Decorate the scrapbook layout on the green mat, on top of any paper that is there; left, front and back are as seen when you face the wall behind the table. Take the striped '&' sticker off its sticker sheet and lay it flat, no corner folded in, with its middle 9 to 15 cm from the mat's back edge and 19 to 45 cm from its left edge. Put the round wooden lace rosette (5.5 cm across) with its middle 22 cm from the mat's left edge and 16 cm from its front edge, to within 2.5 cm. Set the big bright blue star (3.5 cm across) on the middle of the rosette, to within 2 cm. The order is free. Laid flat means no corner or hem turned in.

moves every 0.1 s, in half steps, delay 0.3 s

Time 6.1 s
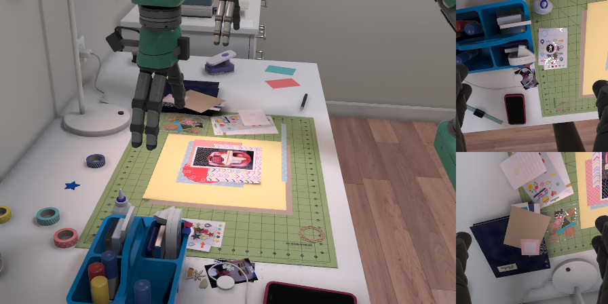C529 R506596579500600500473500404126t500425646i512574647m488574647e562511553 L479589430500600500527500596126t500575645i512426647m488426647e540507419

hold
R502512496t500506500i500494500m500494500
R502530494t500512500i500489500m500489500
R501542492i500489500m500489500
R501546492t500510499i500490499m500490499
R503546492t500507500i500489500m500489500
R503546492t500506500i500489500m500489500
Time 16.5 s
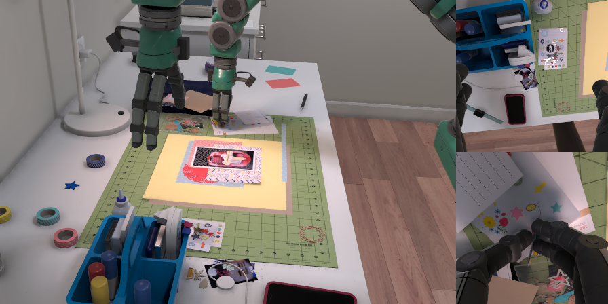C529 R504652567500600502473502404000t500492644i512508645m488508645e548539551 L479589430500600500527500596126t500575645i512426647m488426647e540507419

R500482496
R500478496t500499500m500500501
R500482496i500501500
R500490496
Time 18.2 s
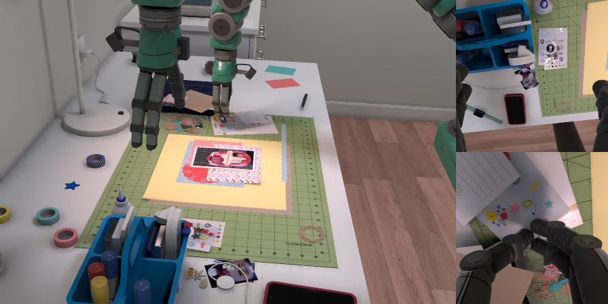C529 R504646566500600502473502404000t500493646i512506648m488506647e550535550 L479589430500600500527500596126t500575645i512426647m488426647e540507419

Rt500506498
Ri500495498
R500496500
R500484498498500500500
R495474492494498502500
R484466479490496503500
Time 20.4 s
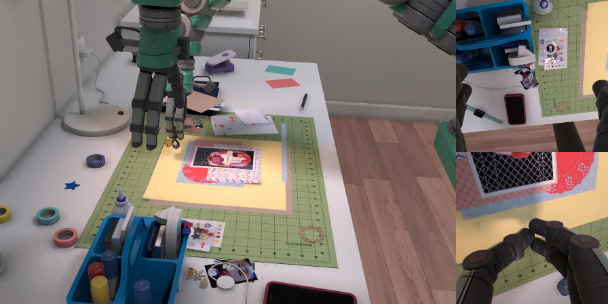C529 R476644523494595468482467407000t500494647i512505648m488505648e534548534 L479589430500600500527500596126t500575645i512426647m488426647e540507419

R503514514
R501510510
R500506506
hold
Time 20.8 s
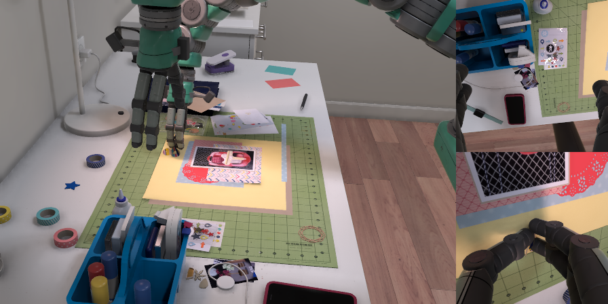C529 R476649524494594466483465408000t500494647i512505648m488505647e534552536 L479589430500600500527500596126t500575645i512426647m488426647e540507419

hold
hold
R500500504506500498500t500504498i500496498m500497499
R500500506510500497500t500495499i500505499m500506499
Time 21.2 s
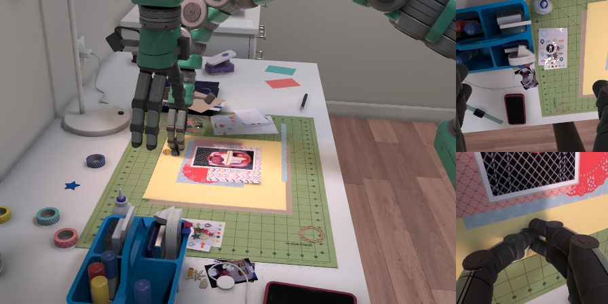C529 R476651526493594466483465408000t500494647i512505648m488505648e534553537 L479589430500600500527500596126t500575645i512426647m488426647e540507419

R500502506514500497500t500483499i500517499m500518499
R503502508518500497500t500478499i500521499m500521499
R503500508520500497500i500519500m500519500
R501500510522500494500
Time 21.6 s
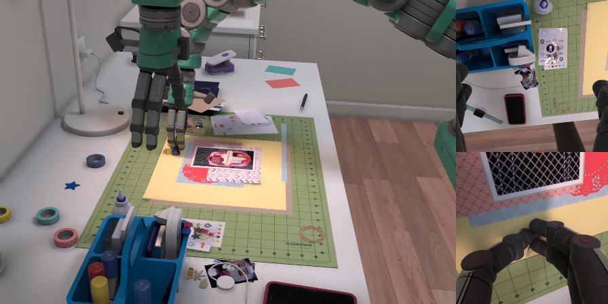C529 R476651527495595470483470406000t500492646i512507647m488506647e533553536 L479589430500600500527500596126t500575645i512426647m488426647e540507419

R501500508524500494500
R503500508524500496500
R502498506522500496500
R502496504518500495500
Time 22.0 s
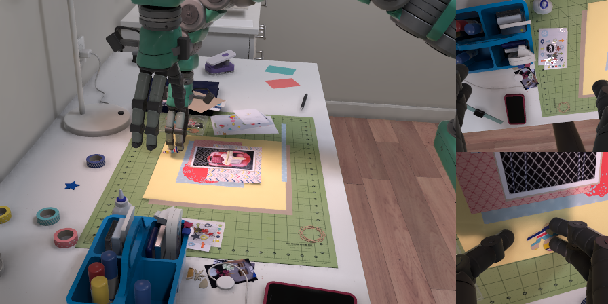C529 R477652529498599485482485403038t500472646i512527647m488527647e532550531 L479589430500600500527500596126t500575645i512426647m488426647e540507419

R500490504512500497500
R500484504
R500476504
R500472504
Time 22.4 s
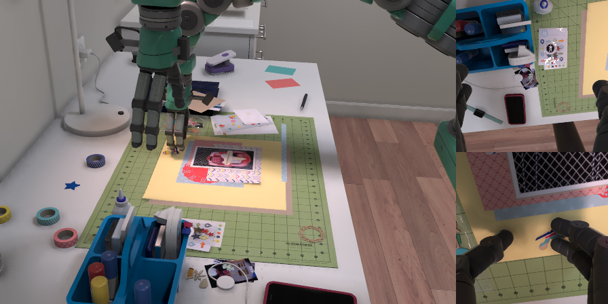C529 R477651531500600499482499402040t500471646i512528647m488528647e530549524 L479589430500600500527500596126t500575645i512426647m488426647e540507419

R500482504
hold
hold
hold
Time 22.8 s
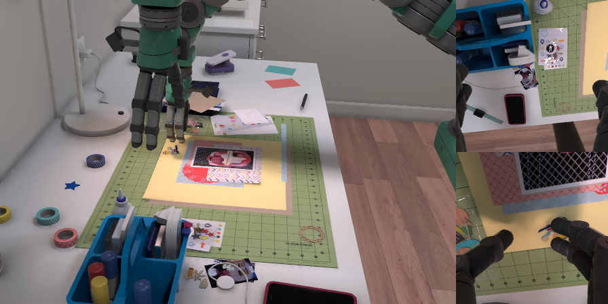C529 R477646532500600500482500402040t500471646i512528647m488528647e531545523 L479589430500600500527500596126t500575645i512426647m488426647e540507419

R499502484500486500500
R496504470500472500500
R493506464498464500500
R493506466498466500500
R496504478500480500500
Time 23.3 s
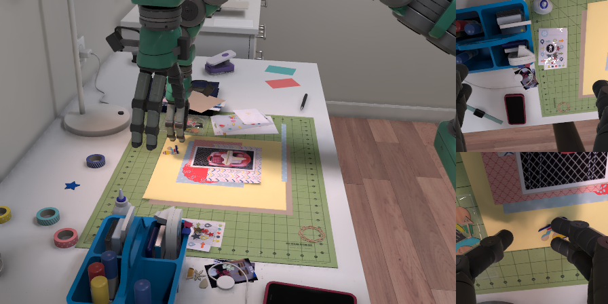C529 R477646531500600500485500401040t500471646i512528647m488528647e531545523 L479589430500600500527500596126t500575645i512426647m488426647e540507419

hold
hold
hold
R500504500500490498500t500506500i500493500m500494500
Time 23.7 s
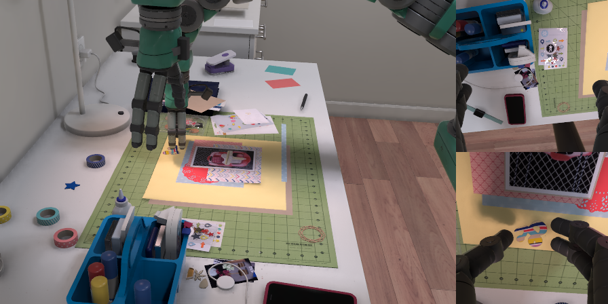C529 R476647524500600500507500400040t500471646i512528647m488528647e530546518 L479589430500600500527500596126t500575645i512426647m488426647e540507419

R500508502498482496500t500512500i500488500m500488500
R502510502498480494500t500512500i500487500m500488500
R502508504500480494500t500504499i500496499m500497499
R502508502500480494500t500513495i500489496m500489496
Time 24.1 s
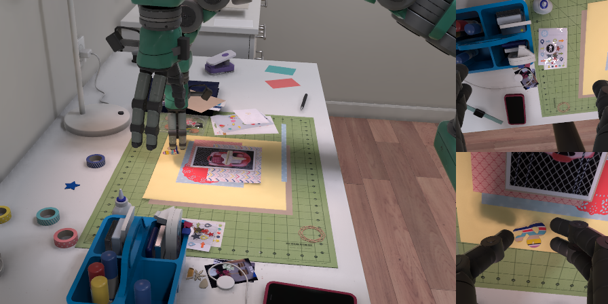C529 R476647524501600500512500401035t500474646i512525647m488526647e530546518 L479589430500600500527500596126t500575645i512426647m488426647e540507419

R500508502500482494500t500501500i500498500m500499500
R500510502500488498500t500511497i500491498m500491498
R500514502t500516493i500487495m500487496
R500514500t500499501i500500501m500501501
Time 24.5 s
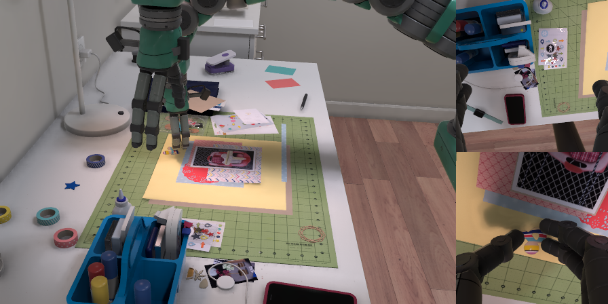C529 R477649525506600499527498404011t500486644i512514645m488515645e528549519 L479589430500600500527500596126t500575645i512426647m488426647e540507419

R500512500t500492503i500506502m500504502
R500508500t500489505i500508503
R500506500
hold
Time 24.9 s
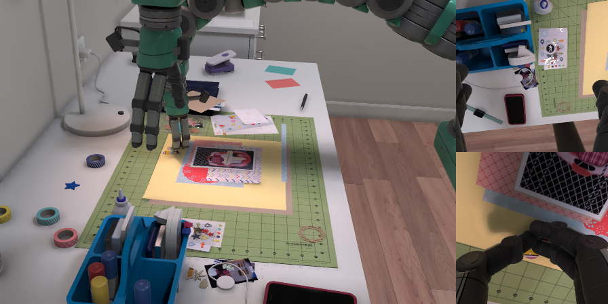C529 R477652525506600500530498405000t500494642i512507644m488509644e527552519 L479589430500600500527500596126t500575645i512426647m488426647e540507419

hold
Rt500498501
R500502500m500502501
hold
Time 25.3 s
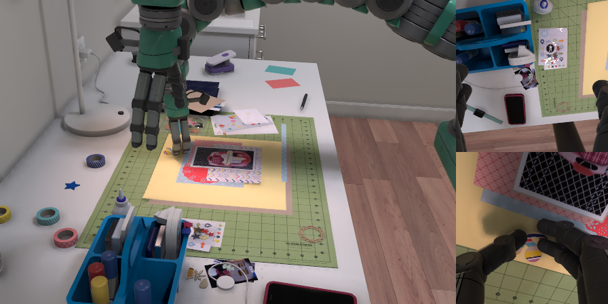C529 R477653525506600500530498405010t500486645i512513646m488513646e527552519 L479589430500600500527500596126t500575645i512426647m488426647e540507419

hold
R500496500t500497501
R500486500t500494501i500503500m500505501
R500472500500502502500t500489500i500509500m500510500
R500458502500504506500t500487500i500514500m500514500
R500444504501508508500t500488499i500515500m500513499
R500438504501512508500t500492500m500509500
R502460502
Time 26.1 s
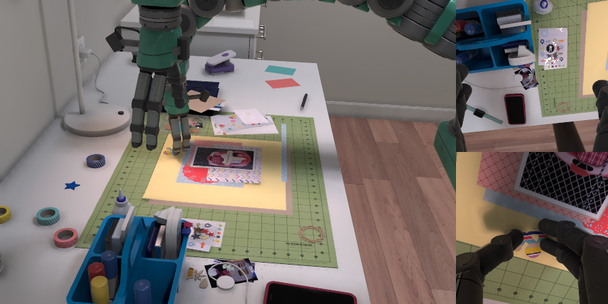C529 R477651525506600500530498405016t500482646i512515646m488516647e528550519 L479589430500600500527500596126t500575645i512426647m488426647e540507419

R504488500i500502500
R502500500
R500500500500500500500
R498502500500502500500
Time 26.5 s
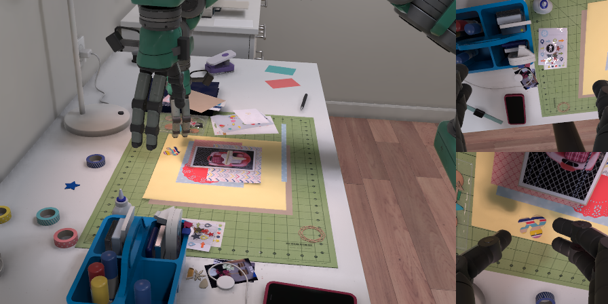C529 R476639526500600500524500403044t500469646i512530646m488530647e532541519 L479589430500600500527500596126t500575645i512426647m488426647e540507419

R496516506502508500500
R493532513502514502500
R489540517504516502500
R489540515504516502500
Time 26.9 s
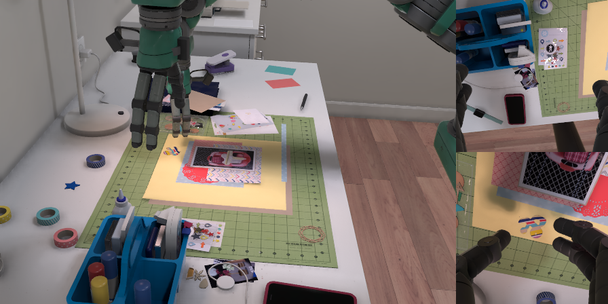C529 R476639526500600500522500403045t500469646i512530646m488530647e532541519 L479589430500600500527500596126t500575645i512426647m488426647e540507419

R493536511504516502500
R494530506504516502500
R496522502502510502500
R500516500
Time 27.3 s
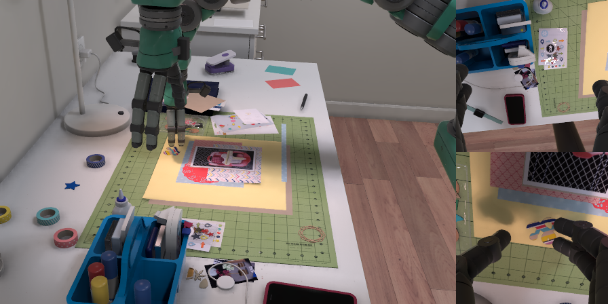C529 R475648529500600502511502401045t500469646i512530646m488530647e530547520 L479589430500600500527500596126t500575645i512426647m488426647e540507419

R502510500
R500506500
hold
hold
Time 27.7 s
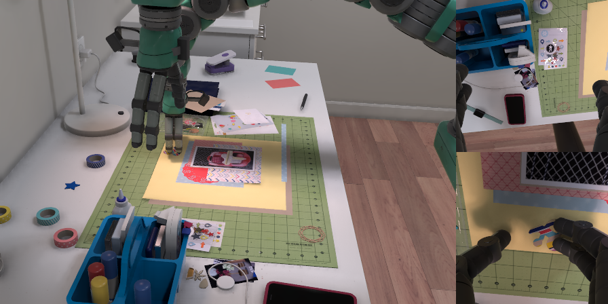C529 R474652530499600504505504400045t500469646i512530646m488530647e529550520 L479589430500600500527500596126t500575645i512426647m488426647e540507419

R502502500
hold
hold
Rm500501500
hold
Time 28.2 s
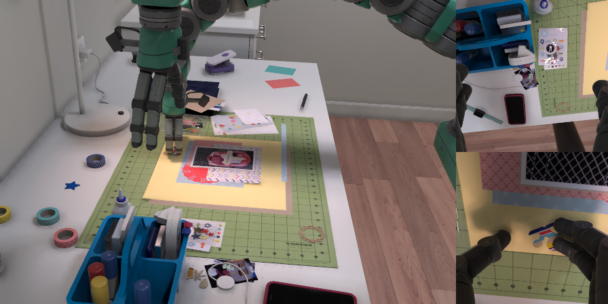C529 R474653530499600504505504400045t500469646i512530646m488530647e528551520 L479589430500600500527500596126t500575645i512426647m488426647e540507419

R500498500
R500492500
R500476500
R500460498
R498446498
R498438496
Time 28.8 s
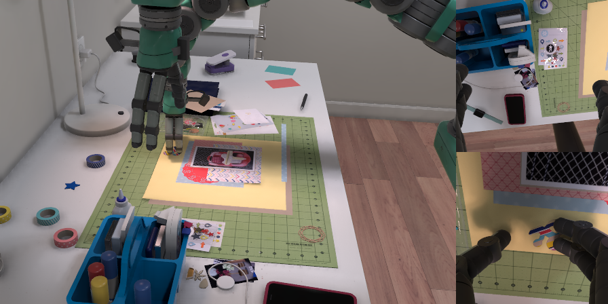C529 R474651530499600504505504400045t500469646i512530646m488531647e529550520 L479589430500600500527500596126t500575645i512426647m488426647e540507419

R498456496
R500482498
hold
hold
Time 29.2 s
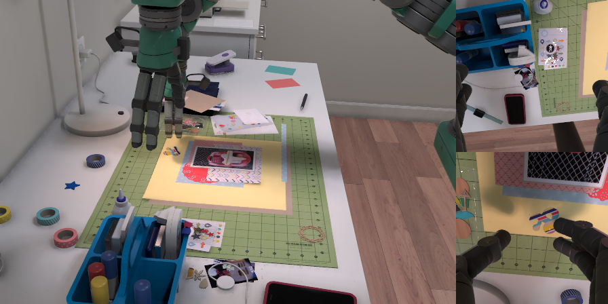C529 R474640529499600504505504400045t500469646i512530646m488531647e531543519 L479589430500600500527500596126t500575645i512426647m488426647e540507419

hold
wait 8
R511476509 L524512504t500498500i500502500m500502500
R523452518 L549524508t500493500i500507500m500507500
R536438527 L561530509t500488500i500512500m500512500
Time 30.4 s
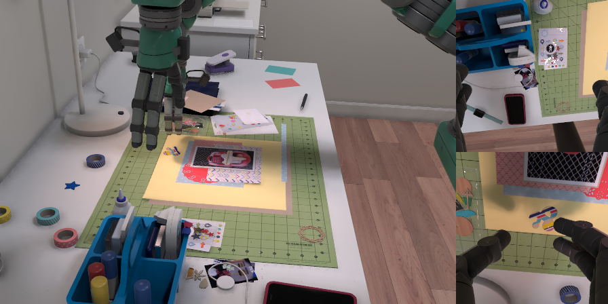C529 R474639529499600504505504400045t500469646i512530646m488531647e531542519 L479589430500600500527500596126t500575645i512426647m488426647e540507419

R547438535 L559530508t500489500i500511500m500511500
R557446544 L561528509t500491500i500511500m500511500
R562456550 L561530509t500493500i500511500m500511500
R568468553 L561530509t500495500i500511500m500511500
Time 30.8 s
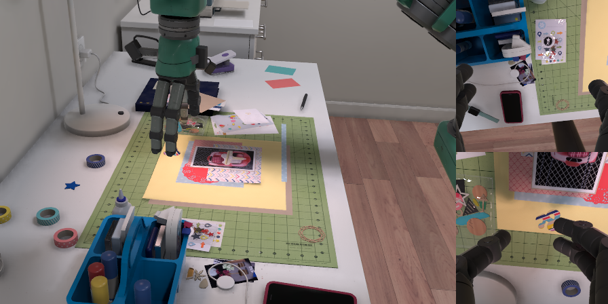C529 R478631532499600504505504400045t500469646i512530646m488531647e536534522 L487594432500600500527500596119t500569646i512433647m488433647e546504420

R568474555 L559528510t500495500i500511500m500511500
R570476555 L561530509t500494500i500511498m500511498
R568478553 L559528510t500492499i500511493m500511493
R568480551 L559528510t500491499i500512488m500512488
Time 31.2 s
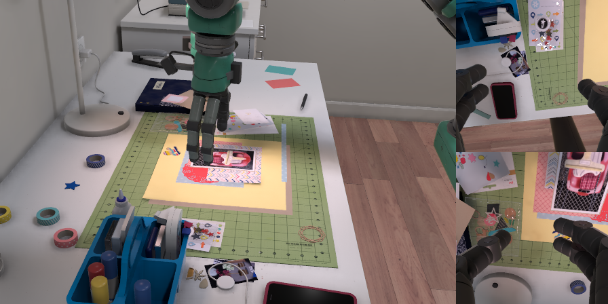C529 R491621543499600504505504400045t500469646i512530646m488531647e547522530 L500600434500600500527500596095t500558646i512446647m488446647e555501421

R562482548 L559530510t500491499i500513486m500513486
R547486537 L559532510t500491495i500511490m500511490
R532490526 L559532508t500491492i500511495m500511495
R515496515 L557534508t500491488i500510498m500510498
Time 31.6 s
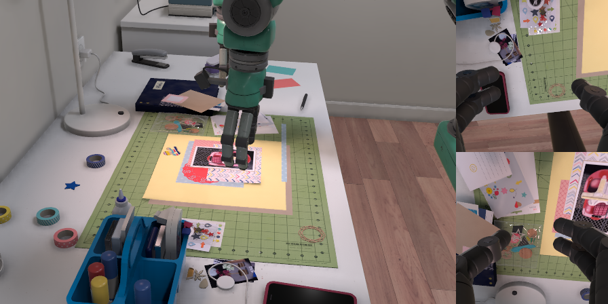C529 R506617554499600504505504400045t500469646i512530646m488531647e560514539 L513606436500600500527500596072t500550645i512461641m488461641e563500423

R504498506 L555538510t500488488i500511499m500511499
L551542508t500490491i500506499m500506499
L551546506t500492496i500505500m500505500
L547548509t500494499i500504500m500504500
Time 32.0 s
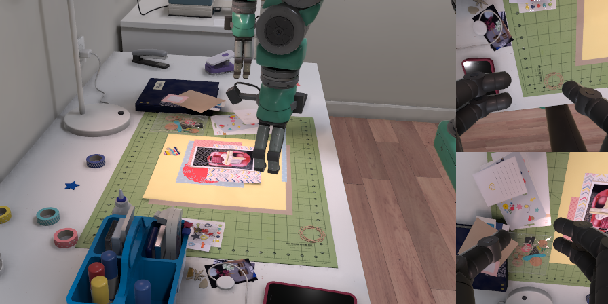C529 R514614560499600504505504400045t500469646i512530646m488531647e566511544 L524612438500600500527500596050t500540640i512473631m488473631e570500425

L543550507t500495500
L538554505t500492500
L535556505t500494500
L531558506t500495500
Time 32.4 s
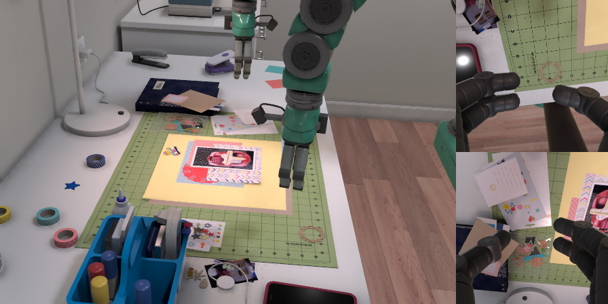C529 R514614560499600504505504400045t500469646i512530646m488531647e566511544 L536623440500600500527500596029t500528629i512482631m488482631e573503428

L526560504t500496500
L518550503t500498499i500503499m500503499
L514538501t500498500i500501500m500501500
L506520502t500498499i500502499m500502499
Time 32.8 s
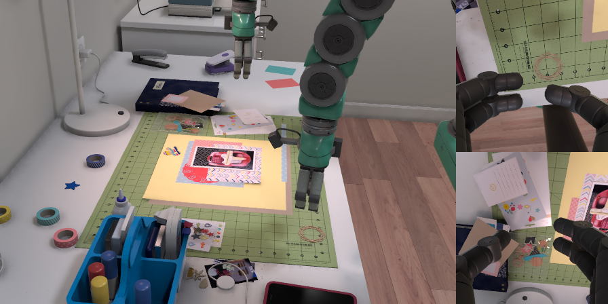C529 R514614560499600504505504400045t500469646i512530646m488531647e566511544 L543634441500600500527500596020t500521630i512484631m488484631e572510432

Lt500499500i500499500m500499500
hold
hold
L500524500
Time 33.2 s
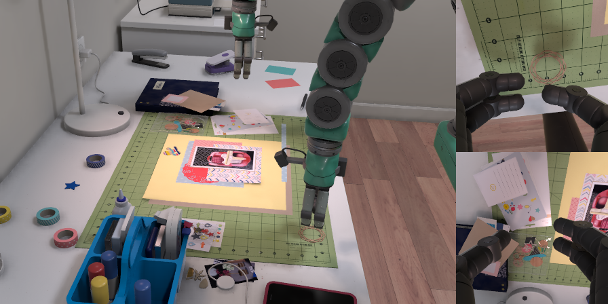C529 R514614560499600504505504400045t500469646i512530646m488531647e566511544 L547644442500600500527500596016t500518629i512485630m488485630e569515434

L500546500
L500552502
L500546502500500502500
L500536500
L498524500
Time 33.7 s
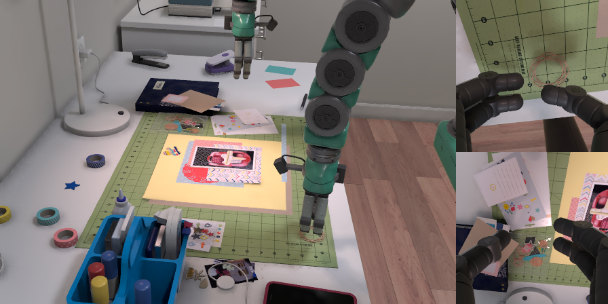C529 R514614560499600504505504400045t500469646i512530646m488531647e566511544 L547648442501600500527500596016t500517629i512484630m488484630e567519435

L498514502
L500510502
L500506500
hold
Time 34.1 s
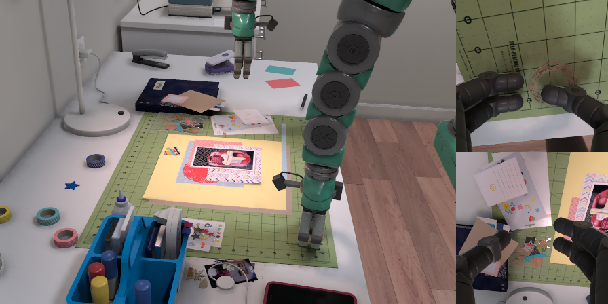C529 R514614560499600504505504400045t500469646i512530646m488531647e566511544 L547657442500600500527500596016t500517629i512484630m488484630e562526437

hold
Lt500497500i500502500m500502500
L500502500t500495500i500504500m500504500
hold
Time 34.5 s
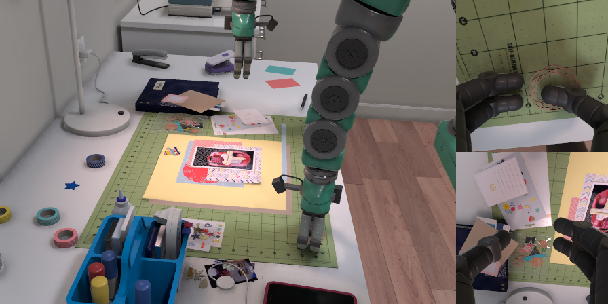C529 R514614560499600504505504400045t500469646i512530646m488531647e566511544 L547658442500600500527500596016t500517629i512484630m488484630e562527438

L500504500t500496501i500504501m500504501
Lt500497501i500504501m500504501
Lt500497501i500504501m500504501
Lt500497500i500505500m500505500
Lt500501500i500505500m500501500
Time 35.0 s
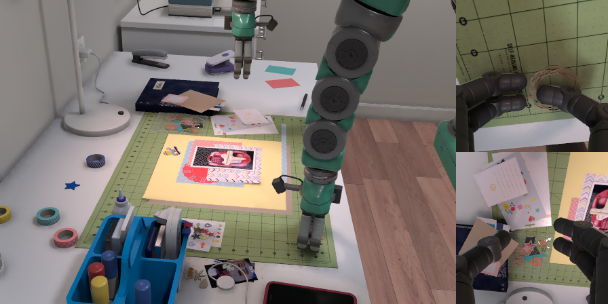C529 R514614560499600504505504400045t500469646i512530646m488531647e566511544 L547658442500600500527500596008t500513629i512488630m488488630e562527438

L502504500t500500499i500501499
Lt500498499i500502499m500502499
Lt500498499i500501499m500501499
hold
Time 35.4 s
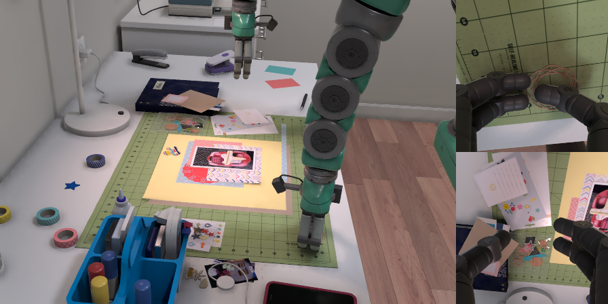C529 R514614560499600504505504400045t500469646i512530646m488531647e566511544 L546658442500600500527500596004t500511630i512491631m488490631e562527437

Lt500498499
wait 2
L500494500
L500484500
L498468504500502500500m500502500
L493456511500504500500
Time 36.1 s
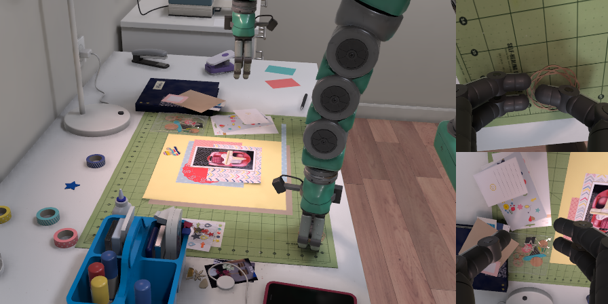C529 R514614560499600504505504400045t500469646i512530646m488531647e566511544 L547658442500600500527500596004t500511629i512491630m488490630e562527438

L476452528500506500500
L461458547500508500500i500502499m500502499
L450476562500508500500
L445490568500508500500
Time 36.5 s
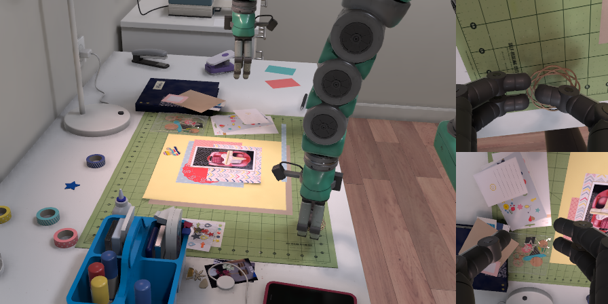C529 R514614560499600504505504400045t500469646i512530646m488531647e566511544 L545650444499600500529500596004t500511629i512491631m488490631e565522437

L445498570500508500500
L443500570502508500500
L443506570502508500500
L447510568502508500500
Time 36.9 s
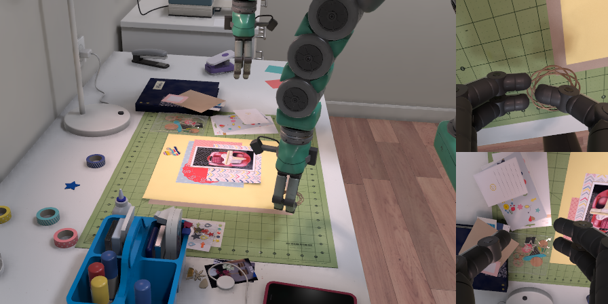C529 R514614560499600504505504400045t500469646i512530646m488531647e566511544 L534645457500600500535501594004t500511629i512491631m488490631e564520445

L456528557502508502500
L469544540500508502500
L482544521500506502500
L494540506502504500500
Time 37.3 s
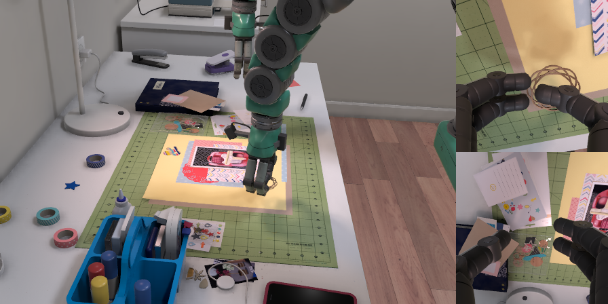C529 R514614560499600504505504400045t500469646i512530646m488531647e566511544 L524647470501600500540500592004t500511629i512491631m488490631e557525455

L500526500
L500514498
L500506498
hold
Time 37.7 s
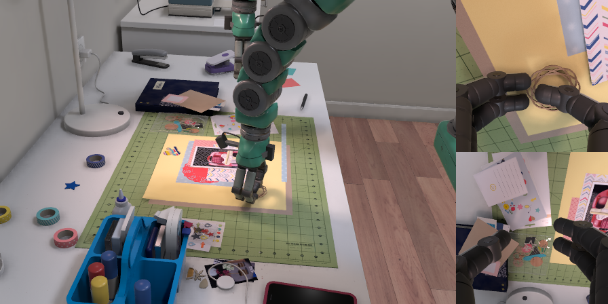C529 R514614560499600504505504400045t500469646i512530646m488531647e566511544 L519656475501600500544500590004t500511629i512491631m488490631e551534460

L500500500
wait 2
Lt500499500i500501500m500501500
Lt500501500i500499500m500499500
Lt500502500i500498500m500498500
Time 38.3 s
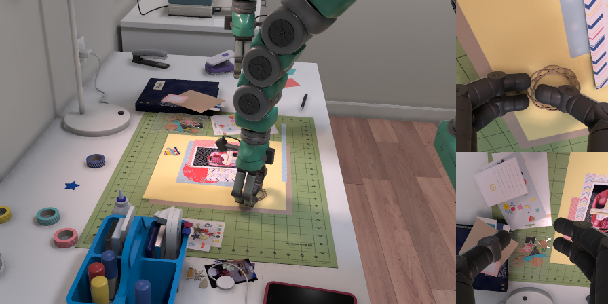C529 R514614560499600504505504400045t500469646i512530646m488531647e566511544 L519657475500600500544499590004t500511629i512491631m488490631e551535459

Lt500503500i500497500m500497500
Lt500504500i500494500m500495500
hold
hold
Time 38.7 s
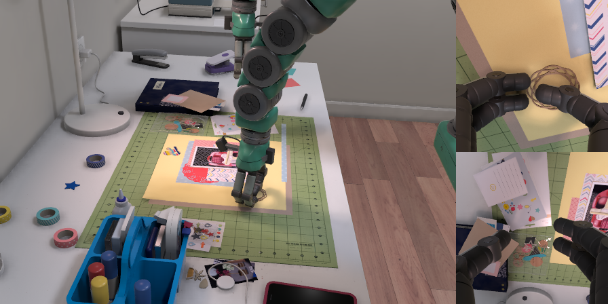C529 R514614560499600504505504400045t500469646i512530646m488531647e566511544 L519657475500600500544499590005t500512629i512491631m488490631e551535459

hold
hold
hold
hold
L500490500t500505500i500495500m500495500
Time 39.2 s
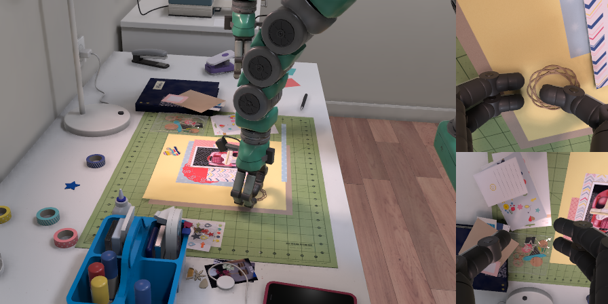C529 R514614560499600504505504400045t500469646i512530646m488531647e566511544 L519657475500600500544499590014t500516629i512485631m488485631e551535459

L500474500t500511501i500490500m500490500
L496452500500500502500t500516500i500485500m500485500
L488436503502500504500t500516505i500482506m500482506
L468430504509500507500t500515510i500481513m500481513
L444436508513500511500t500512512
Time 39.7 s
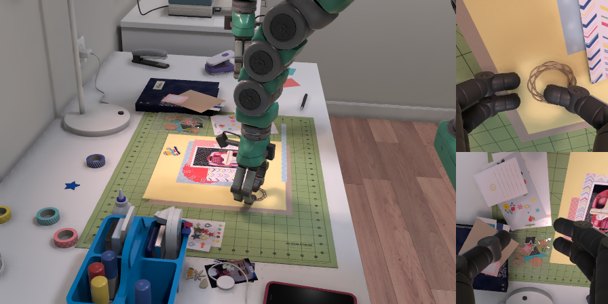C529 R514614560499600504505504400045t500469646i512530646m488531647e566511544 L519655475500600500544499590022t500520630i512481631m488481631e552533459

L423456512515500515500
L409478515515500517500
L401494515515500517500
L401502513515500517500
